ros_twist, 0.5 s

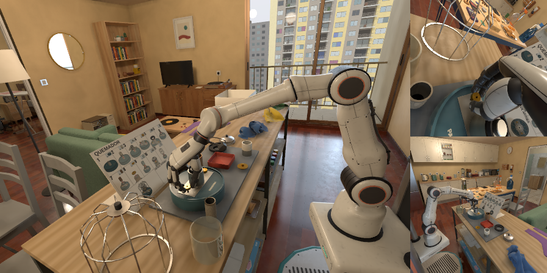R 688 18 925, 4 -7 -100, 88 47 0, 18, tips 22 45 176, 34 83 178, 9 85 177, -14 60 80, -31 59 73. Camera 456 656 1426, 20 -89 -40, -98 -18 -8

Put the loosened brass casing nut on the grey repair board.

twist: {linear: {x: -0.089, y: -0.084, z: 0.145}, angular: {x: 0.03, y: 0.02, z: -0.32}}
gripper: {position: 0.003}
thumb: {thumb_x: 0.000, thumb_y: 0.000, thumb_z: 0.000}
index: {index_x: 0.000, index_y: 0.000, index_z: 0.000}
middle: {middle_x: 0.000, middle_y: 0.000, middle_z: 0.000}
ring: {ring_x: 0.000, ring_y: 0.000, ring_z: 0.000}
little: {little_x: 0.000, little_y: 0.000, little_z: 0.000}
